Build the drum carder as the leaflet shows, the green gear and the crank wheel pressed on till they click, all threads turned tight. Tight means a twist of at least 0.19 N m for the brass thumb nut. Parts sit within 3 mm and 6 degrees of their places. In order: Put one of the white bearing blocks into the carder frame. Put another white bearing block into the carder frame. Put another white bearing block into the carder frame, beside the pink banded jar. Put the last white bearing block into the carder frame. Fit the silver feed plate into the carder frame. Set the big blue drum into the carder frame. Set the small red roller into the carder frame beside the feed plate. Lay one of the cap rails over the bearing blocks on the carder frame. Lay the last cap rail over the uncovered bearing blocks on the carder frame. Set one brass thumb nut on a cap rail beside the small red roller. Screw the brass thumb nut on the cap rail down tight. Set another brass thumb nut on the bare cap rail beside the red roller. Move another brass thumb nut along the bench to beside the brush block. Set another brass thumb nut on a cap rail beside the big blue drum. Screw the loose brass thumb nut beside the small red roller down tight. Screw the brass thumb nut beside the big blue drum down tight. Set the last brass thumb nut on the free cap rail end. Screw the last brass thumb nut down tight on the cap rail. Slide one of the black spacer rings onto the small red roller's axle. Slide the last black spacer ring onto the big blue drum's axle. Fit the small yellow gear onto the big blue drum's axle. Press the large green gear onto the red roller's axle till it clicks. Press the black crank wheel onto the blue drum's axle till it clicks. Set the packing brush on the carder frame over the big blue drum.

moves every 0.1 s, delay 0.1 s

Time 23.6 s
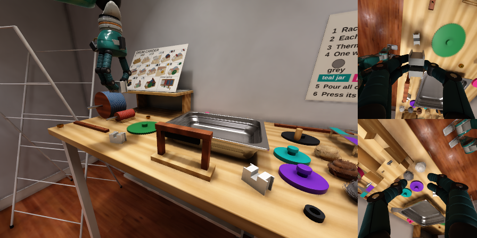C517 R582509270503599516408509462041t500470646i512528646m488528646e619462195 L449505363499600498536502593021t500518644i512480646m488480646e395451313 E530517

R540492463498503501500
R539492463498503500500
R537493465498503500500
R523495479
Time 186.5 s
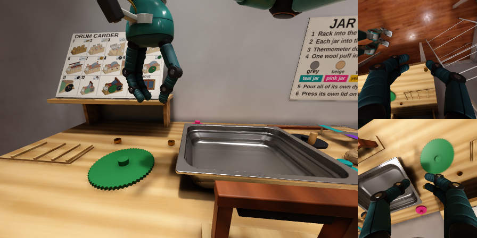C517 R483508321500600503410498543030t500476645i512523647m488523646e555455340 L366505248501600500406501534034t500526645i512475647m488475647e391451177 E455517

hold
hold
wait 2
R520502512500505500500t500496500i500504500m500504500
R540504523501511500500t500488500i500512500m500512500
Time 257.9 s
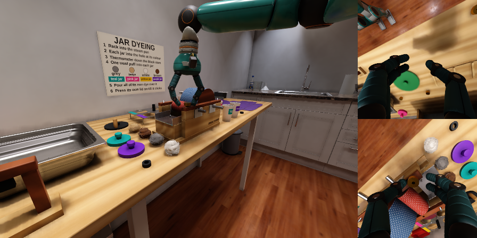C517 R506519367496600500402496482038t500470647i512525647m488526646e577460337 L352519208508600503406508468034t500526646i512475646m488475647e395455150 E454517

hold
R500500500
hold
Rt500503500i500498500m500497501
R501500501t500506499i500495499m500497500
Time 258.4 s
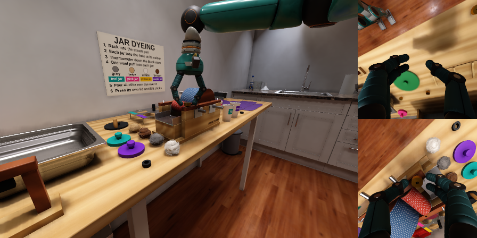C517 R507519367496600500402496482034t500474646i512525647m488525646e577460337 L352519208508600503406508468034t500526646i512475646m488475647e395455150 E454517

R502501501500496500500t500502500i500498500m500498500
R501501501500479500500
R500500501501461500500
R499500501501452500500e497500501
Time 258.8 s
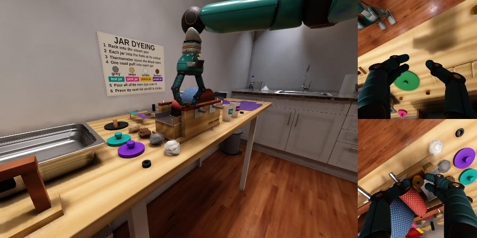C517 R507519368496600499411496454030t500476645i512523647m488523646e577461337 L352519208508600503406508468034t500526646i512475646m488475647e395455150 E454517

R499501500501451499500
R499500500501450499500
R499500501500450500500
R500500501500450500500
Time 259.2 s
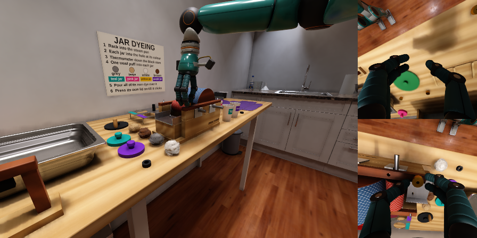C517 R507519368499600497465496406030t500476646i512523647m488523646e575462338 L352519208508600503406508468034t500526646i512475646m488475647e395455150 E454517

R499500500501453500500e496500501
R499500500501470500500
R499500500500489500500
hold
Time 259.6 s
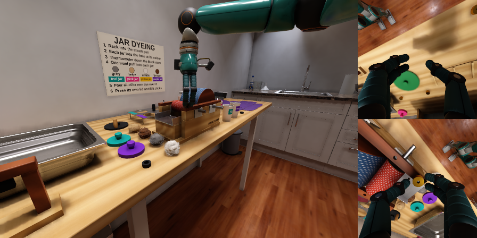C517 R506519368500600496509496401030t500476646i512523647m488523646e574462338 L352519208508600503406508468034t500526646i512475646m488475647e395455150 E454517

hold
Rt500504500i500496500m500496500
Rt500505500i500495500
Rt500505500i500495500m500496500
Rt500505500i500495500m500496500
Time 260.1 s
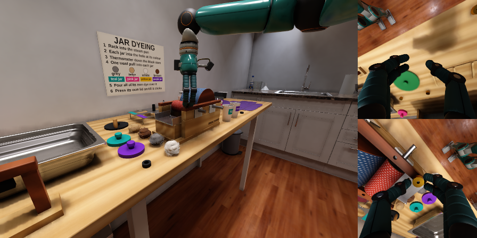C517 R506519368500600496509496401022t500480645i512519647m488520646e574462338 L352519208508600503406508468034t500526646i512475646m488475647e395455150 E454517

Rt500505500i500495500m500496500
Rt500501500i500495500m500496500
Ri500500499m500495500
Rt500502499i500498499m500499500
Rt500517493i500487495m500490496
Rt500530485i500477490m500481491
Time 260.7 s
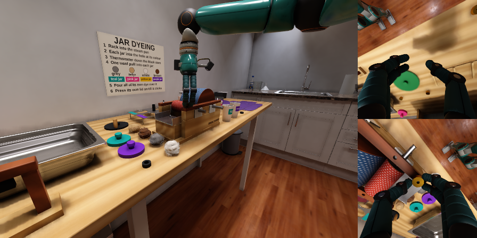C517 R506519368500600496509496400017t500482646i512517647m488516647e574462338 L352519208508600503406508468034t500526646i512475646m488475647e395455150 E454517

R501500500500504500500t500529485i500477490m500480491
R501499500500522500500
R502499500500541500500t500528485i500475489m500480491
R502499499499551500500t500531482i500473487m500477489
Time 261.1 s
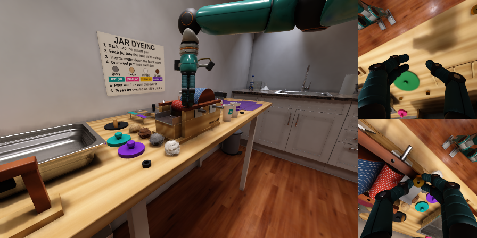C517 R506519368499600497478497402014t500485645i512516647m488515646e575462338 L352519208508600503406508468034t500526646i512475646m488475647e395455150 E454517

R502499499499552500500t500528485i500475489m500480491
R501499499499553500500t500531482i500473487m500477489e505494498
R501499498500553500500t500534479i500470485m500474487
R501499498500553500500t500535477i500469484m500473486
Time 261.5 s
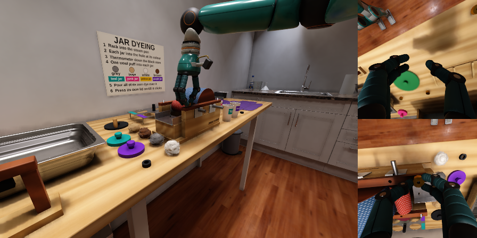C517 R507519368497600498416497446013t500485645i512516646m488514646e577460337 L352519208508600503406509468034t500526646i512475646m488475647e395455150 E454517

R500499498499553501500
R500499498499553501500
R499499498499553500500t500534478
R499499498499553500500
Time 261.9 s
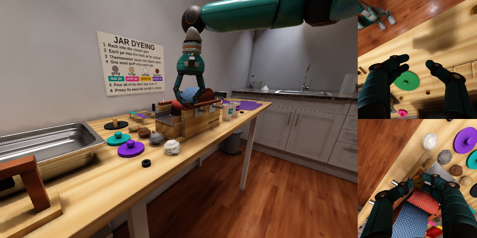C517 R507519367497600501402497521013t500486644i512516646m488514646e578460337 L352518208508600503406508468034t500526646i512475646m488475647e395455149 E454517

R499499498500552500500e499495499
R498499498500553500500
R498499499499553501500
R498499499499553501500
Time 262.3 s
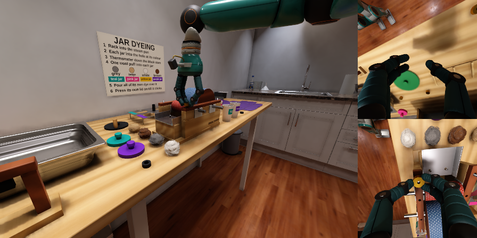C517 R507519367498600503454497589013t500486644i512516646m488514646e577459337 L352519208508600503406508468034t500526646i512475646m488475647e395455150 E454517

R498499500499553500500
R498499500499553500500
R498499500500553500500e495497501
R498499501500553500500
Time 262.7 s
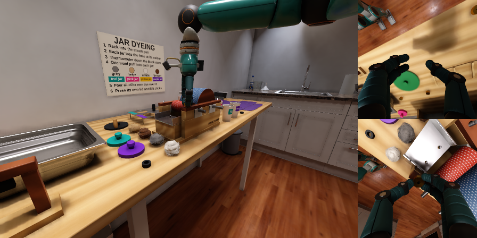C517 R506519367501600503520496598013t500485644i512516646m488514646e576459337 L352519208508600503406508468034t500526646i512475646m488475647e395455150 E454517

R498499501499554500500
R499499501499553501500
R499499502499553501500
R499499502499554500500e496497501
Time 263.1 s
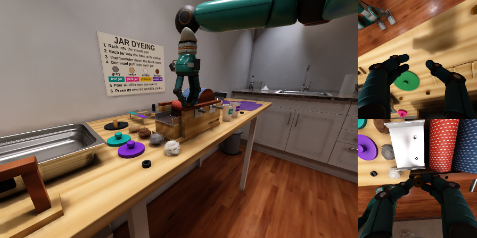C517 R506519367503600501583497555013t500485644i512516646m488514646e574459338 L352519208508600503406508468034t500526646i512475646m488475647e395455150 E454517

R499499502500550500500
R500498503500532500500i500468483m500477488
hold
hold
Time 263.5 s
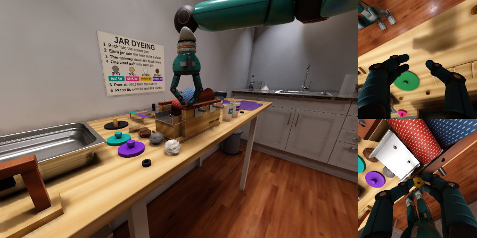C517 R506519367504600500599497511011t500486644i512515646m488513645e573458338 L352518208508600503406508468034t500526646i512475646m488475647e395455149 E454517

Rt500534479i500470484m500474486
Rt500527486i500477489m500480491
Rt500510496i500492497m500493497
Rt500499500i500501500m500501500
Rt500498500i500502500m500502500
R500500500500496500500t500497500i500503500m500503500
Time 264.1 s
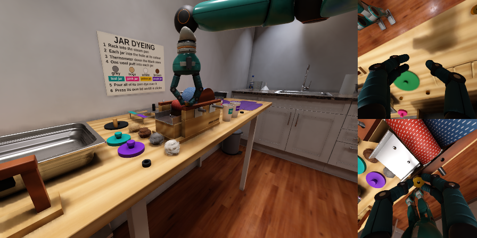C517 R506518367503600500599497511016t500483645i512517647m488515646e573458338 L352519208508600503406508468034t500526646i512475646m488475647e395455150 E454517

R500500500501478500500t500497500i500504500m500504500
R500501499501458500500t500495500i500506500m500506500
R501500499500449500500t500495500m500506500
R501500499500446499500i500503500
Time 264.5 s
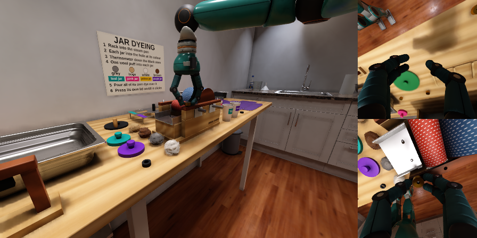C517 R506518367503600502575497566028t500478645i512522647m488522646e574458338 L352519208508600503406509468034t500526646i512475646m488475647e395455150 E454517

R501500499501446500500m500502501e504498498
R501500499501447500500m500500501
R501499500501446500500
R501502499500449499500
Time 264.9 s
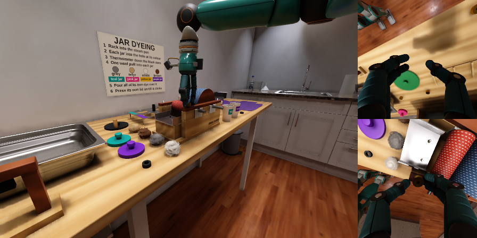C517 R506519367501600504515496599029t500477645i512523647m488523647e576459337 L352519208508600503406509468034t500526646i512475646m488475647e395455150 E454517

R501500500500468500500
R501500500500488500500
hold
hold
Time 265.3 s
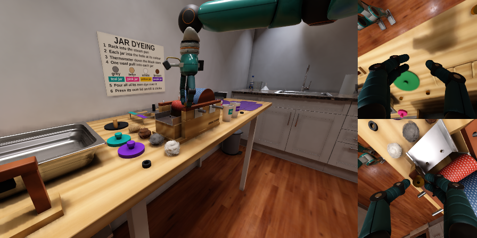C517 R507519367500600503486497599029t500477645i512523647m488523647e576459337 L352519208508600503406508468034t500526646i512475646m488475647e395455150 E454517

Rt500503501i500495500m500495500
Rt500504501m500494500
Ri500494500
Rt500506500i500494500m500494500
Rt500506500i500494500m500494500
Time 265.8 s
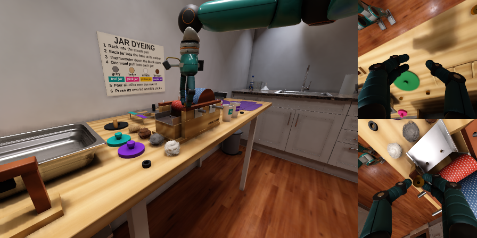C517 R507519367500600503486497599020t500481646i512517647m488517647e576459337 L352519208508600503406508468034t500526646i512475646m488475647e395455150 E454517

Rt500506500i500499500m500499500
Rt500507497i500494497m500494497
Rt500521489i500482492m500482492
Rt500533479i500472486m500472486
Rt500536476i500469484m500470484
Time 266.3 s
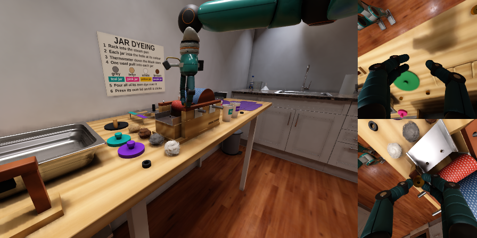C517 R507519367500600503486497599013t500485645i512515646m488515646e576459337 L352519208508600503406508468034t500526646i512475646m488475647e395455150 E454517

R500499500500503500500t500535477
R499499500500519500500
R499498501500537500500t500534478
R499498501500546501500e496496501
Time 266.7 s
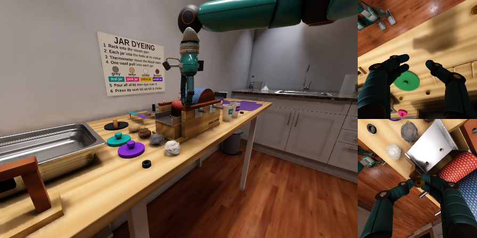C517 R506520367501600503505497600011t500486645i512514646m488514646e576459338 L352519208508600503406508468034t500526646i512475646m488475647e395455150 E454517

R499499501500545501500
R500499501499529500500
hold
R501499500500503500500
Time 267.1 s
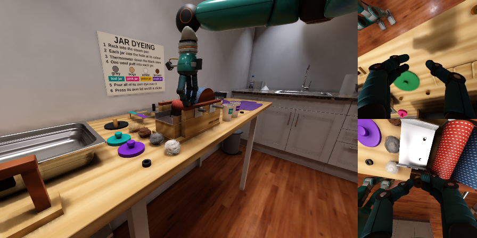C517 R506519367502600502552497585011t500486645i512513646m488515646e575458338 L352519208508600503406508468034t500526646i512475646m488475647e395455149 E454517

hold
hold
E501500
E514500
E539500
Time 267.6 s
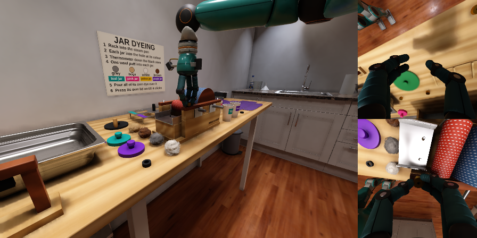C517 R506519367502600503553497585011t500486645i512513646m488515646e575458337 L352519209508600503405508469034t500526646i512475646m488475647e395455150 E454517

E571500
E603500
E629500
E648500
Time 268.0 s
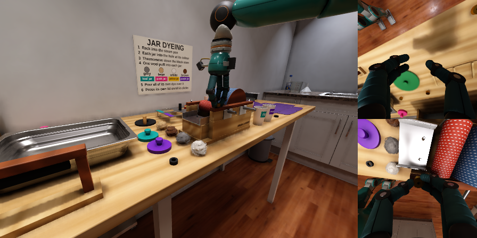C517 R547519357503600502576497565011t500486645i512513646m488515646e603458309 L351519254508600500400508499034t500526646i512475646m488475647e375455185 E472517

E656500
E655500
E644500
Ri500472486m500469484 E623500
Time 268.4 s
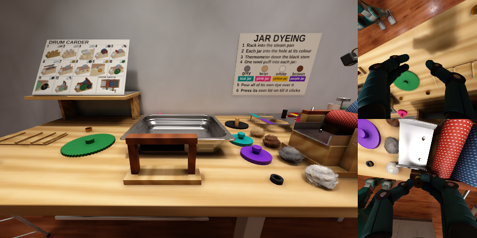C517 R618519292503600500600497497011t500486645i512513646m488515646e627458217 L404519347507600495426508566034t500526646i512475646m488475647e374455280 E515517

E595500
E561500
hold
hold
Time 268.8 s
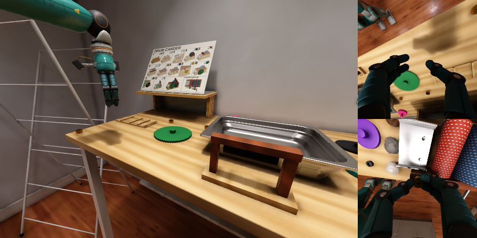C517 R631519249503600499593497464011t500486645i512513646m488515646e615458176 L446519371504600493452508587034t500526646i512475646m488475647e397455318 E534517

hold
hold
hold
hold
Rt500531481i500475487m500472486 L485500505500486501500
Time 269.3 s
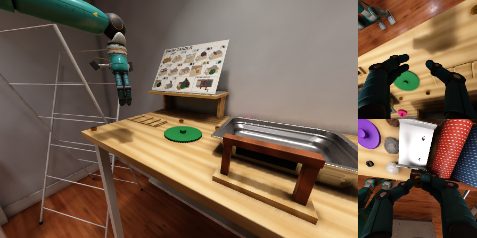C517 R631519247503600498593497463011t500486645i512513646m488515646e614458174 L448519372504600493451508587034t500526646i512475646m488475647e398455319 E534517

Rt500515493i500488495m500486495 L470501510500471502500
Rt500499500i500501500m500500501 L464502512500466502500
R500498499t500499500i500502500m500502500 L464502513501466502500
R500495499t500498500i500503500m500503500 L465501513501466502500
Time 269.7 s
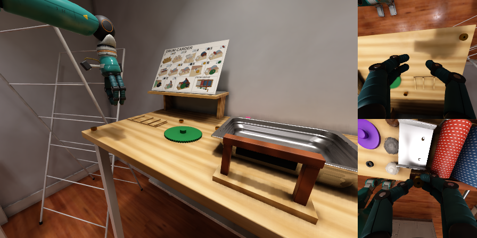C517 R631519247503600498592496462016t500483645i512515647m488517647e614458174 L434519377504600495418506557034t500526646i512475646m488475647e393455316 E534517

R499490499t500498500i500504500m500503499 L465501512500466502500
R499483500t500492500i500509500m500508500 L464501512500465501500
R499480500m500507500 L465502513501466501500
R499487500 L467506513501468501500
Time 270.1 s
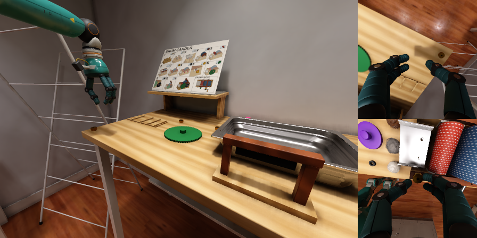C517 R631512247503600499592497461029t500477645i512523647m488523647e614456174 L419520383504600498401504510034t500526646i512475646m488475647e390455314 E534517

R500495500 L468509513500469501500
L469512512500471500500
L471517512501474500500
L477529512501481500500
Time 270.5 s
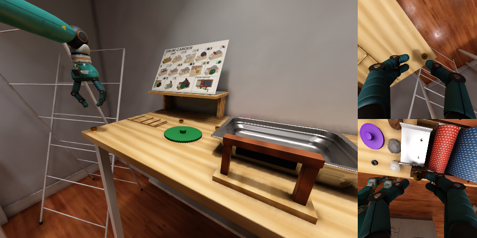C517 R631511247503600498592497461034t500474645i512525647m488525647e613456174 L406525388504600501406504467034t500526646i512475646m488475647e390457315 E534517

L483538511500489500500
L490533507
L495520504501499501500
L497509502
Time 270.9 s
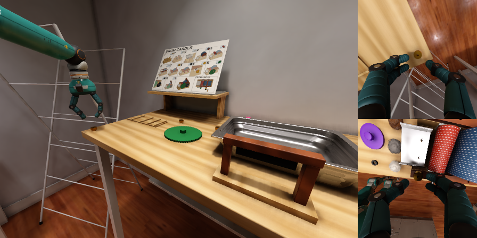C517 R631511247503600498592497461034t500474645i512525647m488525647e613456174 L401538391504600501409504458034t500526646i512475646m488475647e393464318 E534517

hold
hold
hold
hold
L500500500
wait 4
L501500500
hold
L501500500
hold
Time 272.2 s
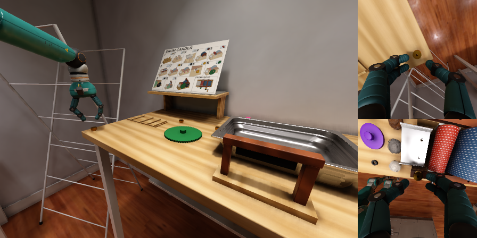C517 R631511247503600498592497461034t500474645i512525647m488525647e613456174 L400539392503600502409503458034t500526646i512475646m488475647e393464318 E534517

hold
L500512500
L501525500e505508504
L501530500
L501525500
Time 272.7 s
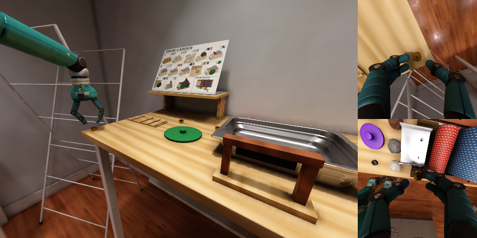C517 R631511247503600498592497461034t500474645i512525647m488525647e613456174 L401546392503600502409503458034t500526646i512475646m488475647e395467319 E534517

R500501500 L500516499
hold
hold
Lt500496500i500504500m500504500
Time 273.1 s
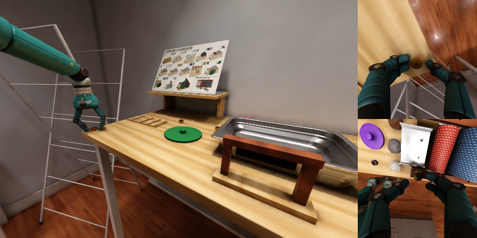C517 R631511247503600498592497461034t500474645i512525647m488525647e613456174 L401552391503600502409503458034t500526646i512475646m488475647e395469320 E534517

Lt500495500m500505500
Lt500495500i500504500m500505500
Lt500495500i500504500m500505500
Lt500495500i500504500m500505500
Lt500495500i500504500m500505500
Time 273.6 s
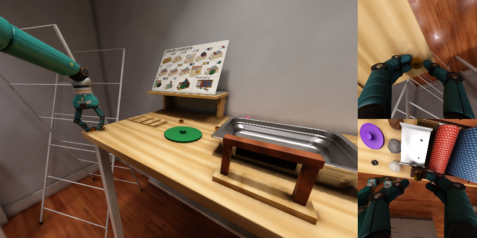C517 R631511247503600498592497461034t500474645i512525647m488525647e613456174 L401552391503600502409503458023t500520646i512480646m488481647e395469320 E534517

Lt500495500i500504500m500505500
Lt500500499i500504500m500502500
Lt500499499i500500501
Lt500491496i500505498m500507497
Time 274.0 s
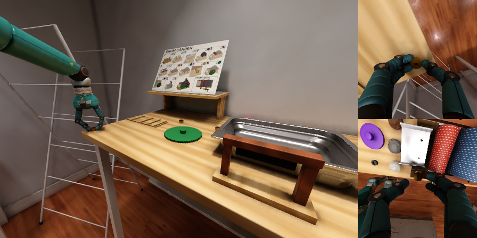C517 R631511247503600498592497461034t500474645i512525647m488525647e613456174 L401551391503600502409503458017t500518646i512483647m488483647e395469320 E534517

Lt500482493i500510496m500513495
Lt500478490i500516493m500517493
Lt500480491
Lm500517493
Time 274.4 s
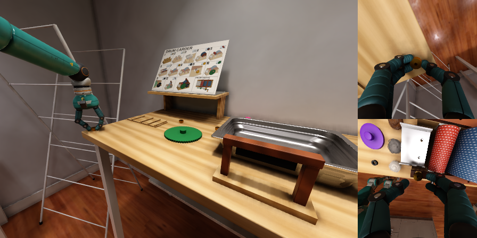C517 R631511247503600498592497461034t500474645i512525647m488525647e613456174 L401552391503600502409504458013t500514645i512484646m488485646e395469320 E534517

hold
hold
L500485500
L500468500
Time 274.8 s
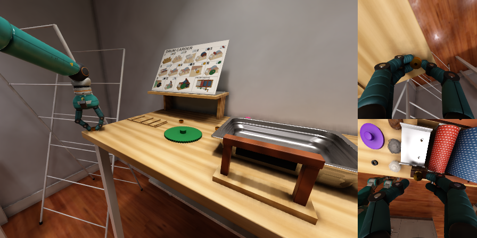C517 R631511247503600498592497461034t500474645i512525647m488525647e613456174 L401549391503600502409503458013t500514645i512484646m488485646e395468319 E534517

L501456499500501500500
L505453496500502500500
L511455493500504500500
L517459490500506500500
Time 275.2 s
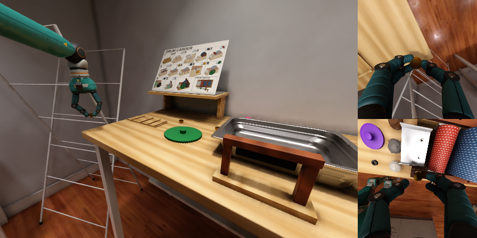C517 R631511247503600498592497461034t500474645i512525647m488525647e613456174 L403530390503600502408504461013t500514645i512484646m488485646e391459316 E534517

L524467486499509500500
L531474483500511500500
L538482479500513500500
L542487476500514501500
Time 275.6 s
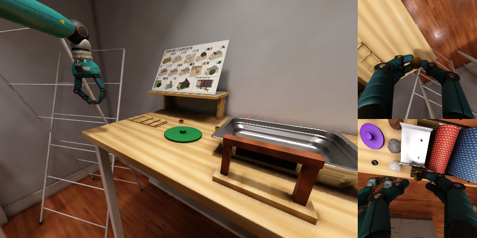C517 R631511247503600498592497461034t500474645i512525647m488525647e613456174 L418518382503600502402503478013t500514645i512484646m488485646e388454312 E534517

L545491475500515501500
L547493475500515500500
L548494475500515500500
L548494474500516500500e509495506
